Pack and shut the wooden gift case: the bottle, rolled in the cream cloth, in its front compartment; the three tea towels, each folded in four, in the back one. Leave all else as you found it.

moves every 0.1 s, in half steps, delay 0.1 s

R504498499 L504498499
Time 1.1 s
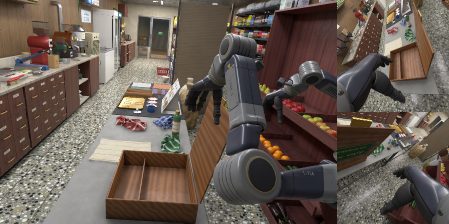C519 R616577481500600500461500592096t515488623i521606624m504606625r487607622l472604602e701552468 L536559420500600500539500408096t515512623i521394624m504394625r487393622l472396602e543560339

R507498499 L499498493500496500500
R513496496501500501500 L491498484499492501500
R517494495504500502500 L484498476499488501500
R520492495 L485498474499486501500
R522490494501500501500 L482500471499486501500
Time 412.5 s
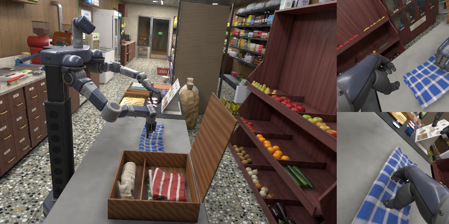C519 R479679630500600500499500600062t515508624i521585626m504586626r488586622l473588610e432611548 L486638690511596476404517524030t515475624i521431625m504431625r488430622l473428609e391584753

R497516500
hold
hold
hold
Rt500504500i500496500m500496500r500496500l500498500
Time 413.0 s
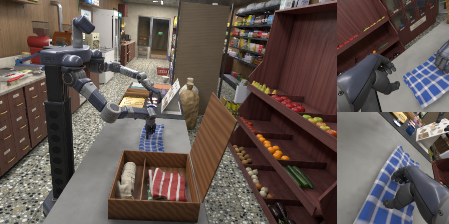C519 R479682630500600500499500600062t515508624i521585626m504585625r488586622l473588610e431613549 L486638690511596476404517524030t515475624i521431625m504431625r488430622l473428609e391584753

Rt500505500m500495500r500495500l500497500
Ri500496500r500495500l500497499
Rt500505500i500495500m500495500r500495500l500497499
Rt500505500i500495500m500495500r500495500l500497500
Rt500505500i500495500m500495500r500495500l500495500
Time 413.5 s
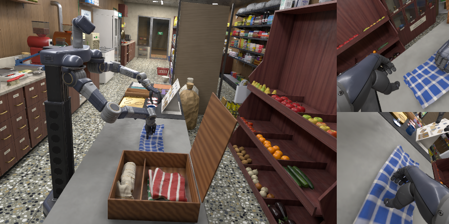C519 R479682631500600500499500600054t515511624i521580626m504580625r488579622l473582609e431613550 L486638690511596476404517524030t515475624i521431625m504431625r488430622l473428609e391584753

Rt500505500i500495500m500495500r500495500l500495500
Rt500505500i500494500m500495500r500495500l500496500
Rt500505500i500494500m500495500r500495500l500495500
Rt500505500i500494500m500495500r500495500l500495500
Rt500505500i500494500m500495500r500495500l500495500
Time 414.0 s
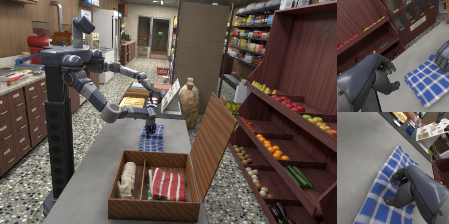C519 R479682631500600500499500600041t515517624i521572626m504572625r488570622l473574609e431613550 L486638690511596476404517524030t515475624i521431625m504431625r488430622l473428609e391584753

Rt500505500i500494500m500495500r500495500l500495500
Rt500505500i500494500m500495500r500494500l500495500
Rt500506500i500493500m500495500r500494500l500495500
Rt500506500i500493500m500495500r500494500l500495500
Rt500506500i500493500m500495500r500494500l500495500
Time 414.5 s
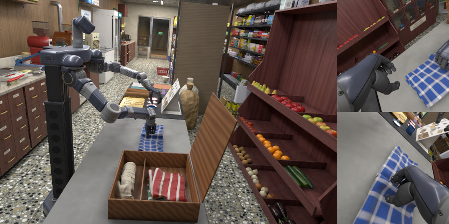C519 R479682631500600500499500600027t515523625i521564626m504564625r488561622l472566609e431613550 L486638690511596476404517524030t515475624i521431625m504431625r488430622l473428609e391584753

Rt500507500i500492499m500495500r500494500l500495500
Rt500507500i500492499m500495500r500494500l500495500
Rt500507500i500493500m500495500r500494500l500495500
Rt500508499i500494500m500495500r500494500l500495500
Rt500509499i500493499m500495500r500494499l500495500
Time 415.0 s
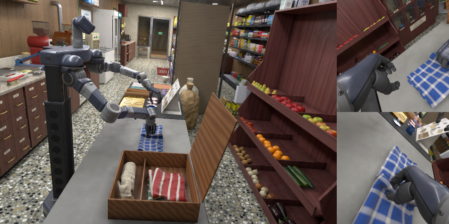C519 R479682630500600500499500600010t515530625i521554626m504556625r487552622l472558609e431613549 L486638690511596476404517524030t515475624i521431625m504431625r488430622l473428609e391584753

Rt500508499i500493498m500495500r500495499l500495500
Rt500506500i500494499m500495500l500495500
Rt500502500m500495500l501495500
Rt501505499i499498500m500499500l501496500
Rt502516495i498493497m501496498
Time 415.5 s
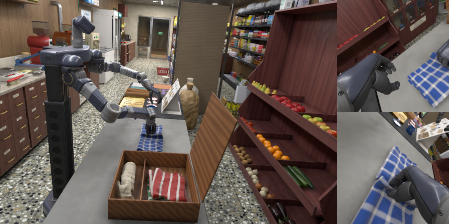C519 R479682630500600500499500600002t515533625i522551626m504550626r487547621l472550609e431613550 L486638690511596476404517524030t515475624i521431625m504431625r488430622l473428609e391584753

Rt503527490i498487494m501494496
R497506497t504533486i498484493m501491496
Rt504534486
Rm500491495
Ri498484493
Rm501490495
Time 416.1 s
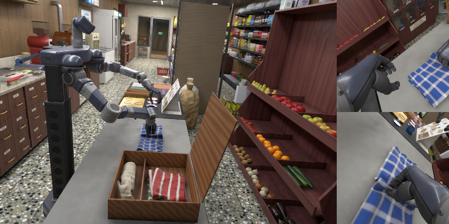C519 R479682630500600500499500600000t514535625i521549625m503550626r487547622l473549609e431613550 L486638690511596476404517524030t515475624i521431625m504431625r488430622l473428609e391584753

hold
Ri499483492
hold
hold
hold
hold
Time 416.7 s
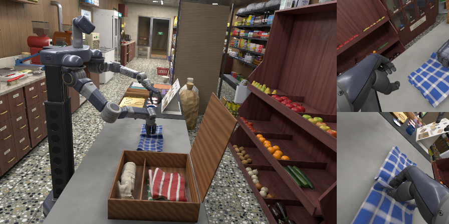C519 R479682630501600500499500600000t515535625i522550626m504550626r487547622l473549609e431613549 L486638690511596476404517524030t515475624i521431625m504431625r488430622l473428609e391584753

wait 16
R496498498
R496490498
R497480497
R499470499e509482495
R499464499e510478494
R499464499
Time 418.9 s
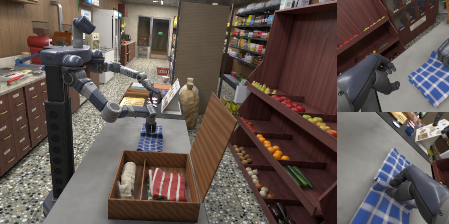C519 R479677630500600500499500600000t515536625i523550626m504551626r487547622l473549609e432610548 L486638690511596476404517524030t515475624i521431625m504431625r488430622l473428609e391584753

R499462499
R499460499
R499460499500498500500
R499464499
R499466499
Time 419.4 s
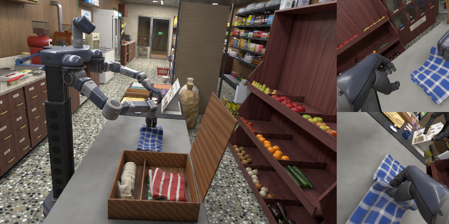C519 R479667630500600500498500600000t515536625i523550626m504551626r487547622l473549609e434606546 L486638690511596476404517524030t515475624i521431625m504431625r488430622l473428609e391584753

R499468499e507482496
R499474499e507482496
R499480499
hold
hold
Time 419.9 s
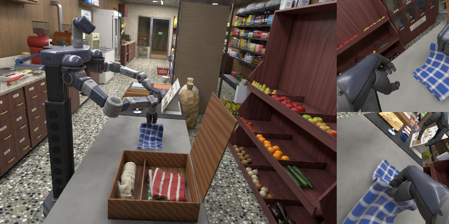C519 R480660630500600500498500600000t515536625i523550626m504551626r487547622l473549609e435602544 L486638690511596476404517524030t515475624i521431625m504431625r488430622l473428609e391584753

R497498497
hold
hold
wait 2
R500488500
R501478499
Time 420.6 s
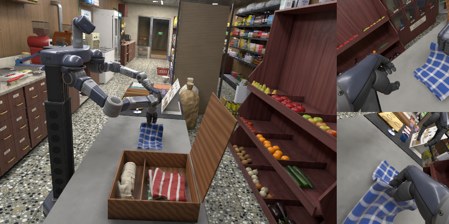C519 R480660630500600500499500600000t515536625i523550626m504551626r487547622l473549609e435602544 L486638690511596476404517524030t515475624i521431625m504431625r488430622l473428609e391584753

R501468499
R501464499
R501458499
R504454499
R504452499e511470501
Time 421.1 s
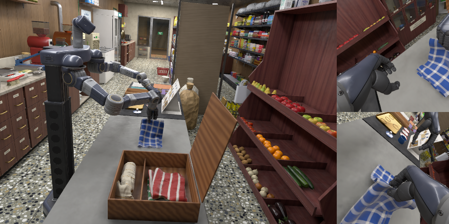C519 R481652630500600500499500600000t515535625i523550626m504551626r487547622l473549609e436599544 L486638690511596476404517524030t515475624i521431625m504431625r488430622l473428609e391584753

R504448499
R509446498
R514446498
R518448500
R521448500
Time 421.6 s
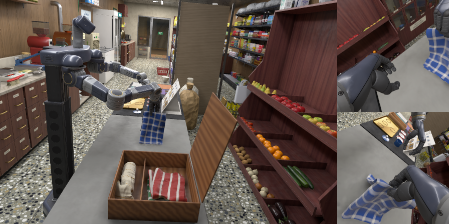C519 R484636630500600500498500600000t515535625i523550626m504551626r487547622l473549609e439590545 L486638690511596476404517524030t515475624i521431625m504431625r488430622l473428609e391584753

R521452500e513468515
R523456498
R528464499
R533472498
R534478499
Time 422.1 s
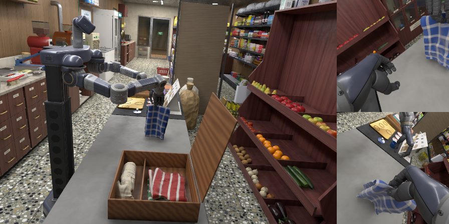C519 R491626630500600500498500600000t515535625i523550626m504551626r487547622l473549609e442584548 L486638690511596476404517524030t515475624i521431625m504431625r488430622l473428609e391584753

R531482499
R526484499
R520488498
R509492498
hold
